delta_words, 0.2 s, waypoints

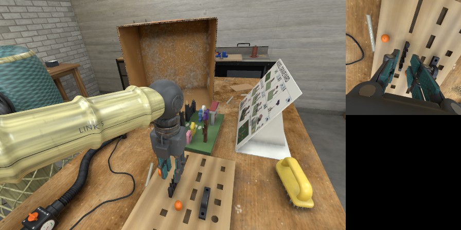R -33 386 333, 0 100 0, 93 0 -36, 27. Base. Camera 479, -4 51 86, 100 8 0

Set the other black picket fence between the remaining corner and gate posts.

R right 1 down 15 tipaway 0 B500500500
